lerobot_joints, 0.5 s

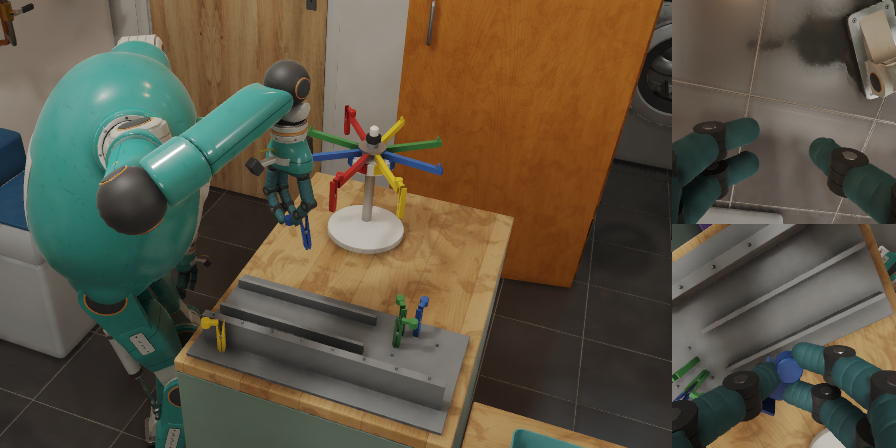R joints 115 115 -75 126 -64 106 95, 283 -401 1140, 3 -9 -100, -55 83 -9, 2, tips 0 -10 144, 12 13 147, -12 5 145. L joints 17 39 -89 58 -148 18 -47, 67 331 372, -7 -6 -100, -36 -93 8, 30, tips 0 24 146, 12 -23 147, -12 -23 147. Torso joints 469. Base. Camera 132 -1375 1829, 19 79 -58, 98 -20 5
{"right_j1.pos": 115.5, "right_j2.pos": 115.4, "right_j3.pos": -74.6, "right_j4.pos": 126.4, "right_j5.pos": -64.1, "right_j6.pos": 106.1, "right_j7.pos": 94.9, "right_grip.pos": 1, "right_thumb_x.pos": 0.0, "right_thumb_y.pos": -10.1, "right_thumb_z.pos": 144.1, "right_index_x.pos": 11.5, "right_index_y.pos": 12.6, "right_index_z.pos": 146.8, "right_middle_x.pos": -11.5, "right_middle_y.pos": 4.9, "right_middle_z.pos": 145.0, "left_j1.pos": 17.2, "left_j2.pos": 38.9, "left_j3.pos": -88.7, "left_j4.pos": 57.7, "left_j5.pos": -148.1, "left_j6.pos": 17.9, "left_j7.pos": -47.5, "left_grip.pos": 24, "left_thumb_x.pos": 0.0, "left_thumb_y.pos": 24.0, "left_thumb_z.pos": 145.8, "left_index_x.pos": 11.5, "left_index_y.pos": -22.7, "left_index_z.pos": 146.7, "left_middle_x.pos": -11.5, "left_middle_y.pos": -22.7, "left_middle_z.pos": 146.7, "t1.pos": 468.9, "forward.pos": 0.0, "left.pos": 0.0, "turn_left.pos": 0.0}

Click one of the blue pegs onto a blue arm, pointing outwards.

{"right_j1.pos": 127.3, "right_j2.pos": 102.0, "right_j3.pos": -79.9, "right_j4.pos": 131.9, "right_j5.pos": -63.6, "right_j6.pos": 104.4, "right_j7.pos": 56.6, "right_grip.pos": 0, "right_thumb_x.pos": 0.0, "right_thumb_y.pos": 18.0, "right_thumb_z.pos": 127.0, "right_index_x.pos": 11.5, "right_index_y.pos": -16.3, "right_index_z.pos": 130.9, "right_middle_x.pos": -11.5, "right_middle_y.pos": -14.5, "right_middle_z.pos": 133.6, "left_j1.pos": 17.1, "left_j2.pos": 38.7, "left_j3.pos": -88.9, "left_j4.pos": 57.4, "left_j5.pos": -147.9, "left_j6.pos": 17.7, "left_j7.pos": -47.5, "left_grip.pos": 24, "left_thumb_x.pos": 0.0, "left_thumb_y.pos": 24.0, "left_thumb_z.pos": 145.8, "left_index_x.pos": 11.5, "left_index_y.pos": -22.6, "left_index_z.pos": 147.0, "left_middle_x.pos": -11.5, "left_middle_y.pos": -22.6, "left_middle_z.pos": 147.0, "t1.pos": 469.4, "forward.pos": 0.0, "left.pos": 0.0, "turn_left.pos": 0.0}
